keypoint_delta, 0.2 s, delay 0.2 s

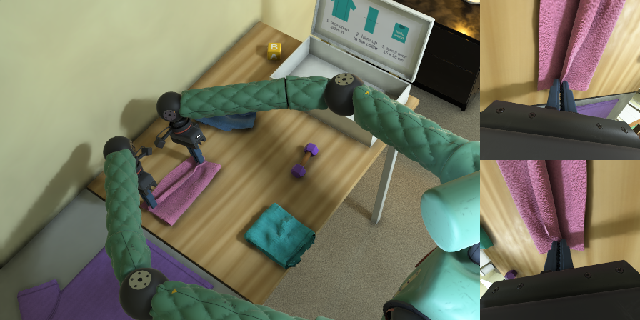R -193 1642 1176, 31 92 -24, -72 39 57, 3. L -329 1642 1018, 31 92 -24, 72 -39 -57, 4. Base. Camera 1670, -3 81 58, 100 4 0

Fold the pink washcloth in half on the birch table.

R510498492489509509460512532 L509497493487511510462511530
